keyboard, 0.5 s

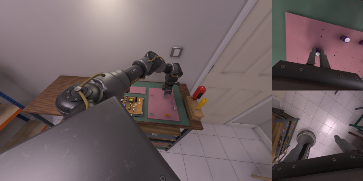R 585 303 -203, 0 100 0, 59 0 -81, 110. L 268 649 554, 0 100 0, -11 0 -99, 15. Base. Head 54 47. Camera 688, 0 73 69, 100 0 0

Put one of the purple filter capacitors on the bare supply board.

L> a33 r49 s12 q21 x15
